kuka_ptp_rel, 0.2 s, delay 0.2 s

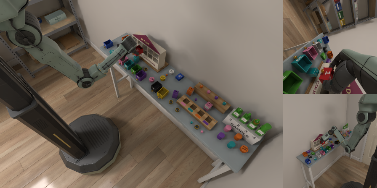R joints 14 13 109 43 -95 -98, 622 8 146, 55 -3 -83, 5 100 0, 28, tips 20 24 149, 19 87 150, 8 54 76, -14 51 67. Torso joints 689. Base. Camera 72 -767 1008, 34 44 -83, 77 -63 -2

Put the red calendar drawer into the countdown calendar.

PTP_REL {A1 -3.45, A2 0.32, A3 0.24, A4 -0.79, A5 0.64, A6 1.79}
GRIP(12.7)
